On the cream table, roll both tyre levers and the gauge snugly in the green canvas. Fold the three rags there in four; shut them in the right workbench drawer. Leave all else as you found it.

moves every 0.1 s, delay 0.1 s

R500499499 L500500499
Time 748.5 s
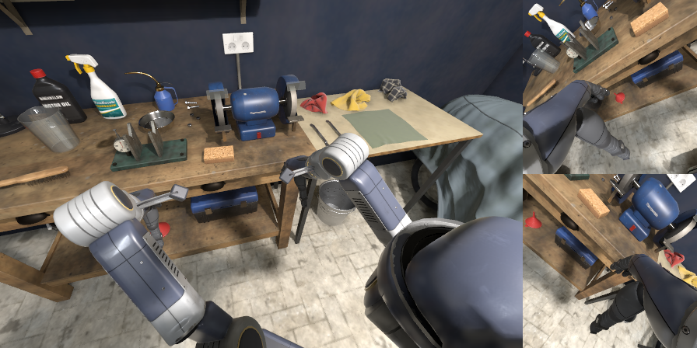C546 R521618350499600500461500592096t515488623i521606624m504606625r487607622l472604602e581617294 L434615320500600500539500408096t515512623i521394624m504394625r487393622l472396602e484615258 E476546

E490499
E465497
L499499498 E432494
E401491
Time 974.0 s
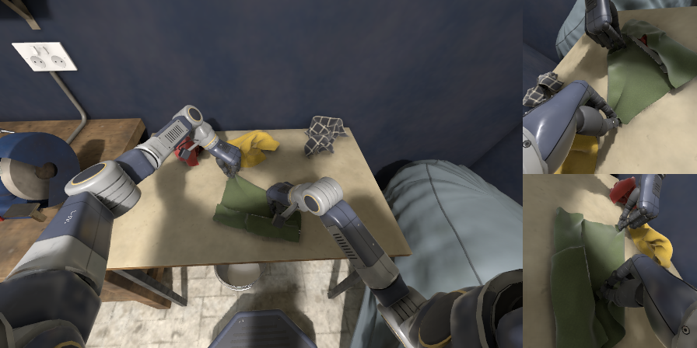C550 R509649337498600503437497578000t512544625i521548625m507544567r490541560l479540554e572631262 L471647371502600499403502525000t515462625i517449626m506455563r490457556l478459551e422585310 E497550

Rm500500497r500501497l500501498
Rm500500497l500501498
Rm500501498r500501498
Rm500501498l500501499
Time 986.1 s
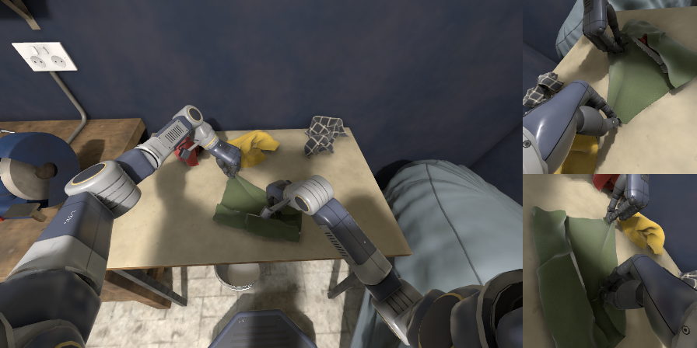C550 R509648339500600500453500588000t515539625i521554625m504551628r487547622l472549609e570631266 L471647371502600499403502525000t515462625i517449626m506455563r490457556l478459551e422585310 E497550

R501493500
R503490502
R505488505
R506487506
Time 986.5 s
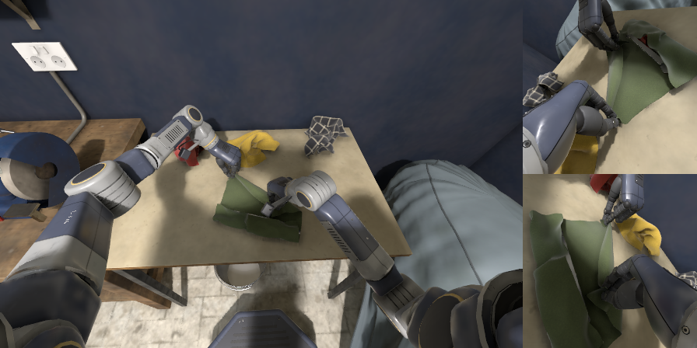C550 R511644341500600500453500588000t515540625i522555625m504552628r487547622l472549609e572630269 L471647371502600500403502525000t515462625i517449626m506455563r490457556l478459551e422585310 E497550

R506488505
R503492503
R501497500
R501499499500501500500
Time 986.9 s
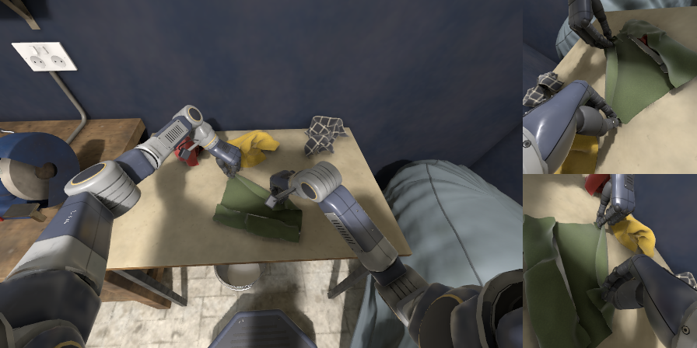C550 R512641342500600500453500588000t515539625i522555625m504552628r487547622l472549609e573628272 L471647371502600499403502525000t515462625i517449626m506455563r490457556l478459551e422585310 E497550

hold
R500500499
hold
hold
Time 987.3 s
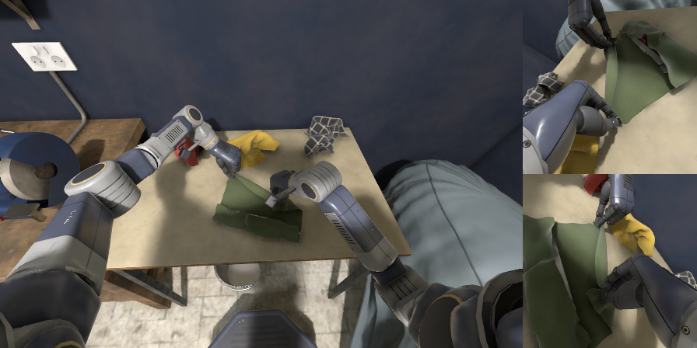C550 R512641342500600500454500589000t515540625i522554625m504551628r487547622l472549609e573628272 L471647371502600499403502525000t515462625i517449626m506455563r490457556l478459551e422585310 E497550

hold
hold
hold
hold
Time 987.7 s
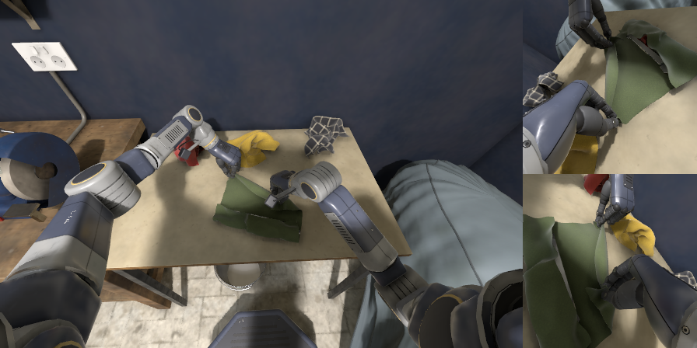C550 R512641342500600500454500589000t516540625i522555625m504552628r487547622l472549609e573628272 L471647371502600499403502525000t515462625i517449626m506455563r490457556l478459551e422585310 E497550

hold
hold
hold
hold
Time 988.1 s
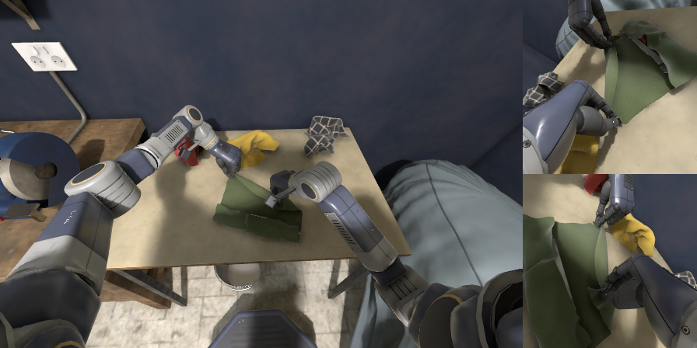C550 R512641342500600500453500589000t516541625i522556626m504552628r487547622l472549609e573628272 L471647371502600499403502525000t515462625i517449626m506455563r490457556l478459551e422585310 E497550

Ri498487495
Rt501524490
hold
hold
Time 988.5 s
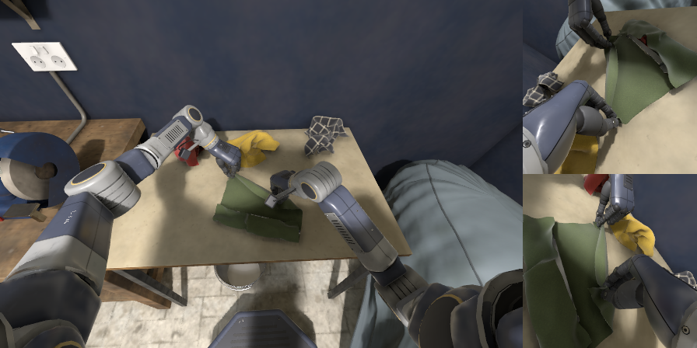C550 R512641342500600500454500589000t517542625i520556626m504552628r487547622l472549609e573628272 L471647371502600499403502525000t515462625i517449626m506455563r490457556l478459551e422585310 E497550

hold
hold
hold
hold
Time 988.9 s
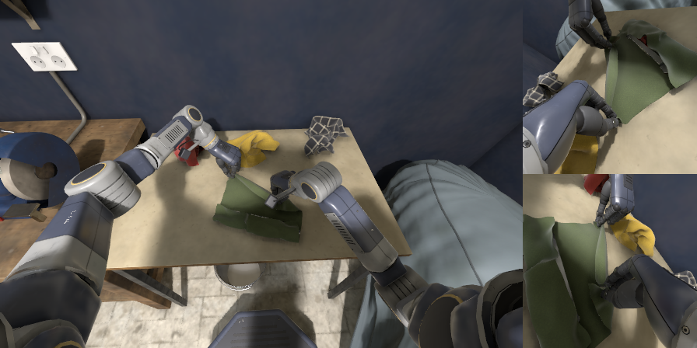C550 R512641342500600500453500589000t517542625i520557626m504552628r487547622l472549609e573628272 L471647371502600499403502525000t515462625i517449626m506455563r490457556l478459551e422585310 E497550

hold
hold
hold
hold
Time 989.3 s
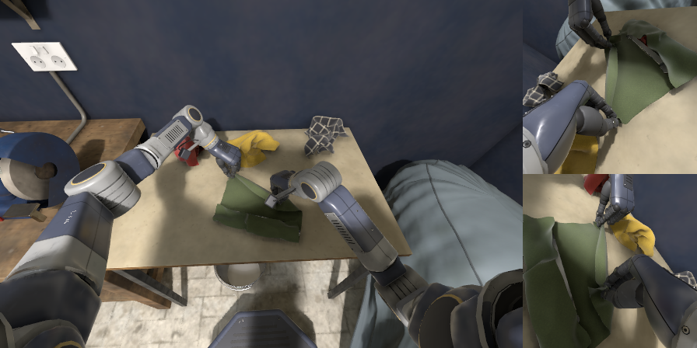C550 R512641342500600500453500589000t517542625i520557626m504552628r487547622l472549609e573628272 L471647371502600499403502525000t515462625i517449626m506455563r490457556l478459551e422585310 E497550

hold
hold
hold
hold
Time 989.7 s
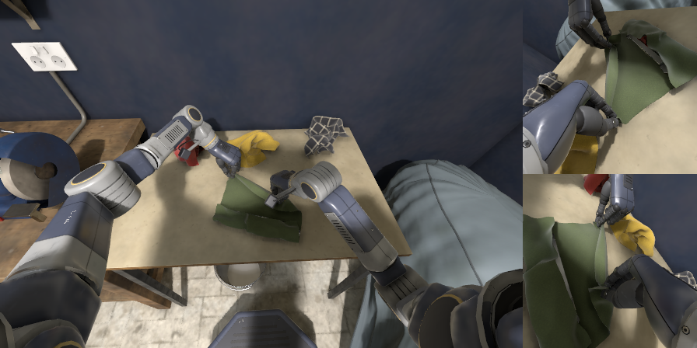C550 R512641342500600500453500589000t517542625i520557626m504552628r487547622l472549609e573628272 L471647371502600499403502525000t515462625i517449626m506455563r490457556l478459551e422585310 E497550

hold
hold
hold
hold
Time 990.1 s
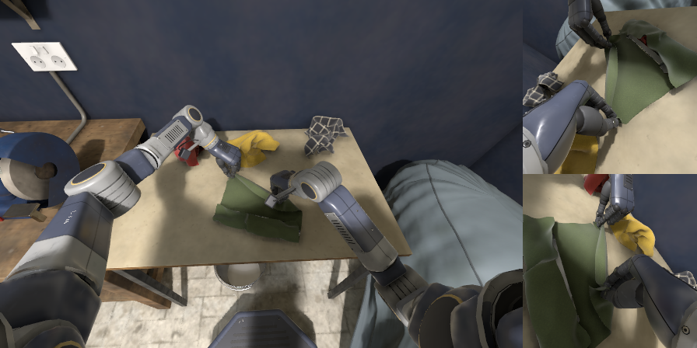C550 R512641342500600500453500589000t517542625i520557626m504551628r487547622l472549609e573628272 L471647371502600499403502525000t515462625i517449626m506455563r490457556l478459551e422585310 E497550

hold
hold
hold
hold
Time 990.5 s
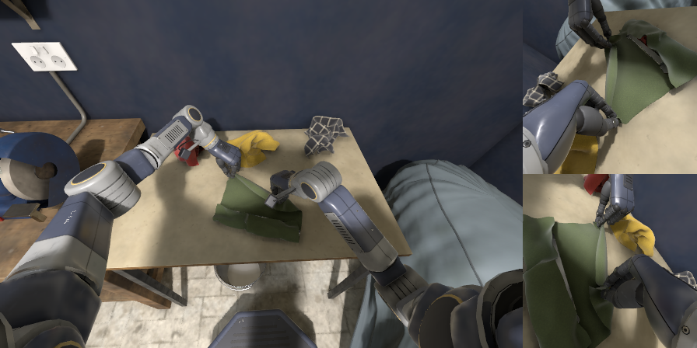C550 R512641342500600500453500589000t517542625i520556626m504551628r487547622l472549609e573628272 L471647371502600499403502525000t515462625i517449626m506455563r490457556l478459551e422585310 E497550

hold
hold
hold
hold
